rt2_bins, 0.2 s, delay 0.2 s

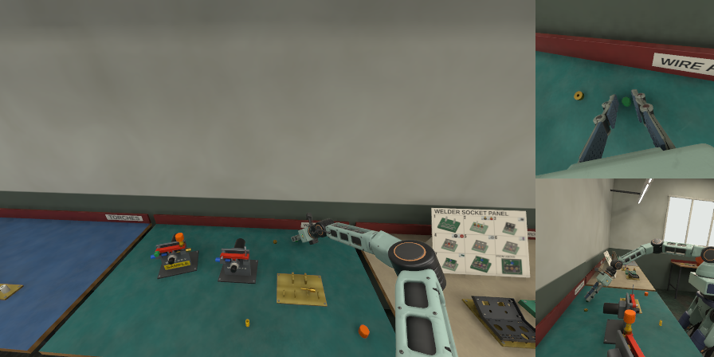R 782 140 32, 51 40 -76, 61 -79 0, 31. Base. Camera 10 153 770, 88 18 -44, 20 -98 0

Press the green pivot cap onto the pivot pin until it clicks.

0 128 128 128 128 128 128 197 128 128 128
